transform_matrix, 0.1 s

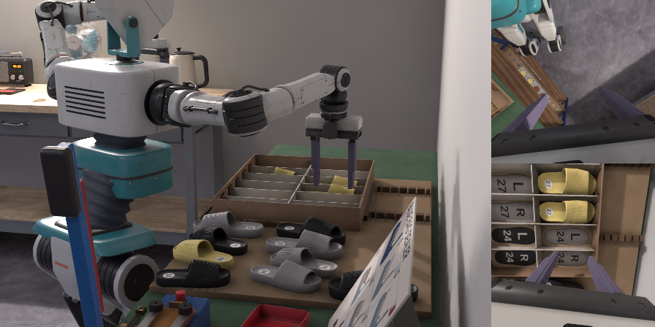R 264 -546 117, 6 2 -100, 35 -94 0, 75. L 393 272 250, 0 0 -100, 0 100 0, 128. Base. Camera -1180 -1549 626, 72 65 -26, 66 -75 -1
right matrix: 0.935 0.351 0.057 0.264 0.351 -0.936 0.020 -0.546 0.061 0.002 -0.998 0.117; gripper: 0.075
left matrix: -1.000 -0.001 0.001 0.393 -0.001 1.000 0.000 0.272 -0.001 0.000 -1.000 0.250; gripper: 0.128
base: 0.000 0.000 0.000

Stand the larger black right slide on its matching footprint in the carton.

right matrix: 0.953 0.295 0.075 0.207 0.294 -0.956 0.019 -0.572 0.078 0.004 -0.997 0.117
